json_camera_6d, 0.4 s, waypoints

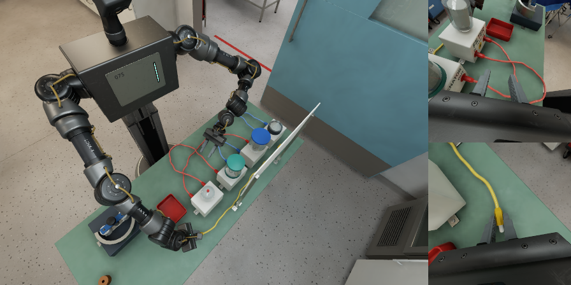R -80 450 961, 42 31 85, 31 83 -46, 17. L -42 54 1038, -48 84 26, -80 -54 26, 40. Base. Camera 1077, 6 -50 -87
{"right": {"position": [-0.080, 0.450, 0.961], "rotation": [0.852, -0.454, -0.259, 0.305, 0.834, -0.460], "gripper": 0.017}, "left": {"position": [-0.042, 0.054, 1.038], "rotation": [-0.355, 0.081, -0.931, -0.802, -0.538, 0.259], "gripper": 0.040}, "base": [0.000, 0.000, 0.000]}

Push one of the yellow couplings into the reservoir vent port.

{"right": {"position": [-0.085, 0.428, 0.936], "rotation": [0.853, -0.453, -0.258, 0.303, 0.834, -0.461], "gripper": 0.000}, "left": {"position": [-0.042, 0.054, 1.038], "rotation": [-0.355, 0.081, -0.931, -0.802, -0.538, 0.259], "gripper": 0.040}, "base": [0.000, 0.000, 0.000]}
